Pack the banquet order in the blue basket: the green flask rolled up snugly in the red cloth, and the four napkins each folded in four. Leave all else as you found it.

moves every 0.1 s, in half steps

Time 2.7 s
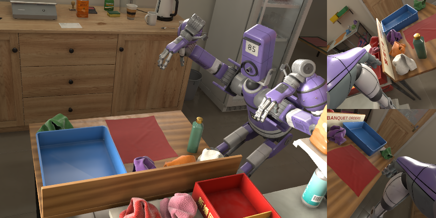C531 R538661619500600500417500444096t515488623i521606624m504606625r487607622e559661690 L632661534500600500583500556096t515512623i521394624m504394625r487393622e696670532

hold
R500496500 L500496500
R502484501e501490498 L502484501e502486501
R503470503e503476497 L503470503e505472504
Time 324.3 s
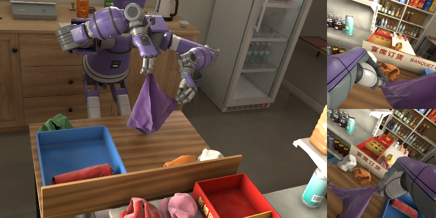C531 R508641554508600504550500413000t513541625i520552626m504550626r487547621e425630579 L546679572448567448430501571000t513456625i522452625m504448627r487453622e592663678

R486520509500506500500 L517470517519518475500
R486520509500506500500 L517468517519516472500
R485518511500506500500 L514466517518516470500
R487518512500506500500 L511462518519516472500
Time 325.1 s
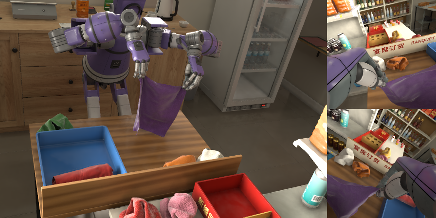C531 R502650559508600504542500409000t513541625i520552626m504550625r487547621e418633578 L552665580471594480450503587000t512455625i522452625m504447627r487453622e591650671

R485518514500506500500e493506499 L501454514519516472500e488456468
R487520515500506500500e490508499 L499452513519516472500
R490518515500506500500 L496452510518516473500
R492510509 L496472507512510484500
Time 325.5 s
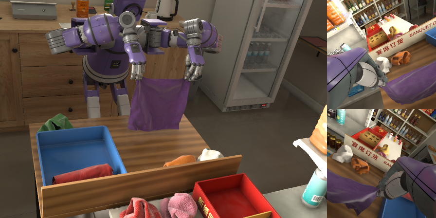C531 R500654562508600503538500407000t513541625i520552626m504550625r487547621e416634578 L553656583489599495461501592000t512455625i522452625m504447627r487453622e588642664

hold
L502500501
hold
hold
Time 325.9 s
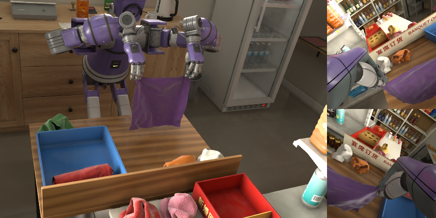C531 R499654562508600503538500407000t513541625i520552626m504550625r487547621e416634578 L553654584492600497463500593000t512455625i522452625m504447627r487453622e587641663

hold
hold
hold
hold
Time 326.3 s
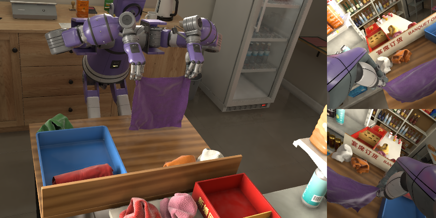C531 R499654562508600503538500407000t513541625i520552626m504550625r487547621e416634578 L553654584492600497463500593000t512455625i522452625m504447627r487453622e587641663

hold
hold
hold
hold
